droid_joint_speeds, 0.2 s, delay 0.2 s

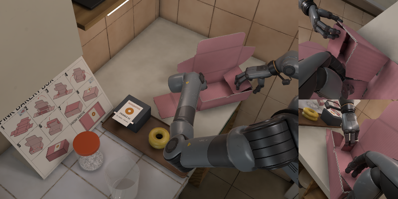R joints -8 45 -21 119 54 -48 -17, 458 -195 966, 5 15 -99, 72 68 14, 62, tips 17 8 123, 27 86 125, 6 88 124, -13 40 66. L joints 31 28 -46 84 72 -45 -84, 587 -3 945, 49 -20 -85, 27 96 -7, 0, tips 16 -41 122, 24 -55 124, 6 -53 123, -14 -43 57. Torso joints 850. Base. Camera -93 639 1995, 54 -32 -78, -51 -86 1

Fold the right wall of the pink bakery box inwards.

[-0.15, -0.27, 0.00, 0.05, -0.56, 0.02, 0.41, 0.45, 0.000, 0.024, 0.000, 0.000, -0.007, 0.001, 0.000, -0.004, 0.001, 0.000, 0.000, 0.000, 0.00, 0.00, 0.00, 0.00, 0.00, 0.00, 0.00, 1.00, 0.000, 0.000, 0.000, 0.000, 0.000, 0.000, 0.000, 0.000, 0.000, 0.000, 0.000, 0.000, 0.000, 0.000, 0.000, 0.00]
